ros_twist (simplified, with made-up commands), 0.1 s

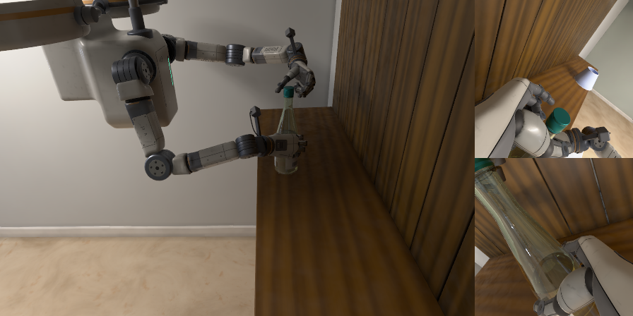R 504 -78 114, 13 90 -42, 99 -14 2, 64, tips 17 5 125, 21 82 125, 4 85 125, -13 86 122, -27 84 110. L 506 -92 286, -58 -70 -42, -77 64 0, 44, tips 15 -6 125, 15 -87 126, 6 -44 74, -10 -40 66, -22 -39 59. Camera 427 -1026 599, -9 86 -50, 100 7 -7

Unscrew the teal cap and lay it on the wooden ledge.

right_twist: {linear: {x: 0.000, y: 0.000, z: 0.000}, angular: {x: 0.00, y: 0.00, z: 0.00}}
right_gripper: {position: 0.049}
right_thumb: {thumb_x: 0.000, thumb_y: 0.000, thumb_z: 0.000}
right_index: {index_x: 0.000, index_y: 0.000, index_z: 0.000}
right_middle: {middle_x: 0.000, middle_y: 0.000, middle_z: 0.000}
right_ring: {ring_x: 0.000, ring_y: 0.000, ring_z: 0.000}
right_little: {little_x: 0.000, little_y: 0.000, little_z: 0.000}
left_twist: {linear: {x: 0.000, y: 0.000, z: 0.000}, angular: {x: 0.00, y: 0.00, z: 0.00}}
left_gripper: {position: 0.044}
left_thumb: {thumb_x: 0.000, thumb_y: 0.000, thumb_z: 0.000}
left_index: {index_x: 0.000, index_y: 0.000, index_z: 0.000}
left_middle: {middle_x: 0.000, middle_y: 0.000, middle_z: 0.000}
left_ring: {ring_x: 0.000, ring_y: 0.000, ring_z: 0.000}
left_little: {little_x: 0.000, little_y: 0.000, little_z: 0.000}
